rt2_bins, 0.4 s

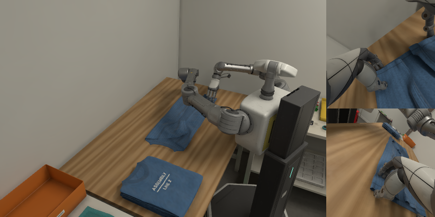R 584 -249 18, -2 5 -100, -36 93 5, 47, tips 13 19 134, 25 82 135, 6 83 135, -11 83 131. L 763 -173 17, -2 5 -100, -42 91 5, 46, tips 13 -19 134, 25 -82 135, 7 -82 135, -11 -83 132. Base. Camera -542 1205 1073, 64 -55 -54, -65 -76 -1

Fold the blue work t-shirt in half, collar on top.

0 127 130 126 128 128 128 205 130 146 124 127 120 127 128 124 127 128 124 128 127 130 127 128 128 128 209 129 111 125 127 138 126 128 133 127 128 133 128 128 128 128
